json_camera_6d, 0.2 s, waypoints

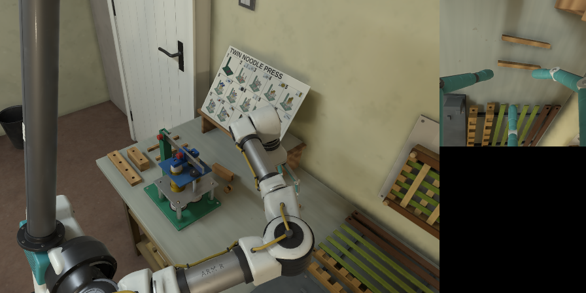R 207 154 1075, 27 78 57, 90 -41 13, 69, tips 0 -41 199, 36 20 200, -35 21 200. Base. Camera 929, 4 -77 -64
{"arm": {"position": [0.207, 0.154, 1.075], "rotation": [-0.332, -0.478, 0.813, 0.903, -0.411, 0.127], "gripper": 0.069, "thumb": [0.000, -0.041, 0.199], "index": [0.036, 0.020, 0.200], "middle": [-0.035, 0.021, 0.200]}, "base": [0.000, 0.000, 0.000]}

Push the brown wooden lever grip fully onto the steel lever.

{"arm": {"position": [0.166, 0.135, 1.104], "rotation": [-0.151, -0.567, 0.810, 0.964, -0.265, -0.006], "gripper": 0.069, "thumb": [0.000, -0.041, 0.199], "index": [0.036, 0.021, 0.200], "middle": [-0.035, 0.021, 0.200]}, "base": [0.000, 0.000, 0.000]}
